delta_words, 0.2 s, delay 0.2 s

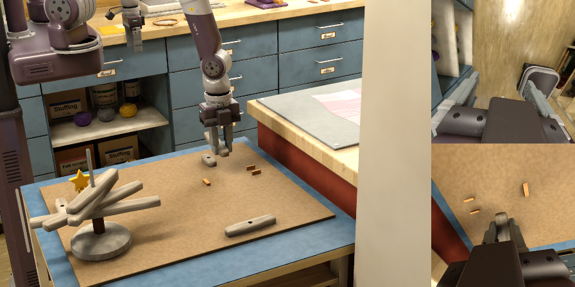R -19 661 1494, 1 100 0, -95 1 -31, 26. L -342 608 2371, 0 100 0, 39 0 -92, 94. Base. Camera 737, -2 40 92, 100 5 0

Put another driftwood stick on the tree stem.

R left 63 up 40 near 72 cw 14 tipleft 1 close 26 L right 0 tipaway 0 B500500500
